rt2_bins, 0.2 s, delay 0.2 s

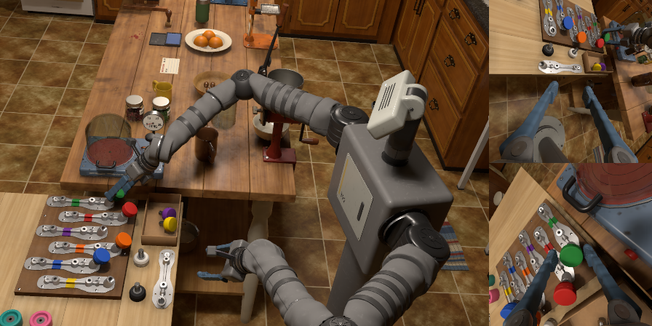R 711 -408 19, 58 -14 -81, -65 -68 -35, 56. L 484 10 122, 40 -58 -70, -45 -80 40, 53. Camera 712 994 1346, -22 -73 -65, -97 21 9

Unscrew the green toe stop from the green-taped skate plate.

0 128 128 127 179 126 55 139 128 128 128 128 128 128 145
